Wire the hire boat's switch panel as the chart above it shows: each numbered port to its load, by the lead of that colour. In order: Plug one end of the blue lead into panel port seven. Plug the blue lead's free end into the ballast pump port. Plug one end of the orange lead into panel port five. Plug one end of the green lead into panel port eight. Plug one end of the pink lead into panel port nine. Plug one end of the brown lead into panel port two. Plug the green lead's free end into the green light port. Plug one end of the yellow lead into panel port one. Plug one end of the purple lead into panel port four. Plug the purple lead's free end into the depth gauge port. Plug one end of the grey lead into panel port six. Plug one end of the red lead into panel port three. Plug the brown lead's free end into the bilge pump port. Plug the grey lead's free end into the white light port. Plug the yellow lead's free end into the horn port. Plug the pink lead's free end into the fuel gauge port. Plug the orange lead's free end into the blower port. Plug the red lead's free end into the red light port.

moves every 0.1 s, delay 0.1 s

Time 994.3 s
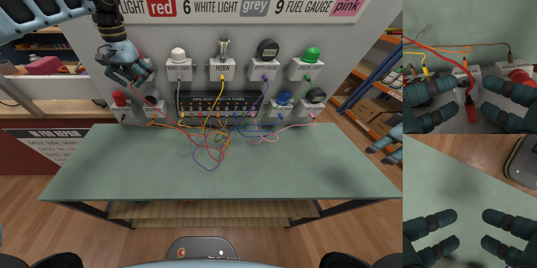C548 R628583306500600499410499457026t519479609i519521609m481521609r481480609e628556235 L445556357500600502401500513025t519521609i519479609m481479609r481520609e414514287 E500548

L498487488500501500500
L496482477500502500500e490489486
L493482462499505500500e479488476
L489484446498508500500
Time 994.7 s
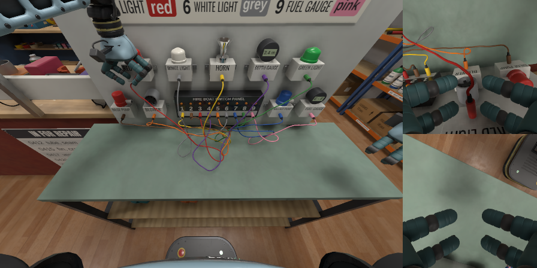C548 R628583306500600499410499457026t519479609i519521609m481521609r481480609e628556235 L445553354500600503401500514025t519521609i519479609m481479609r481520609e412512284 E500548

L484490436497513500500
L478498434497519500500
L469509438498527500500
L461520444498536500500
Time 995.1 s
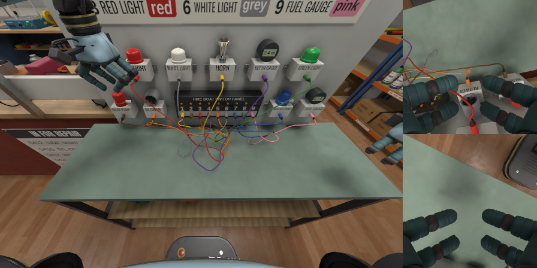C548 R628583306500600499410499457026t519479609i519521609m481521609r481480609e628556235 L441549335500600501404500527025t519521609i519479609m481479609r481520609e399511272 E500548

L456528449498542500500
L454531452498545501500
L458529458499540501500
L467523467499532501500
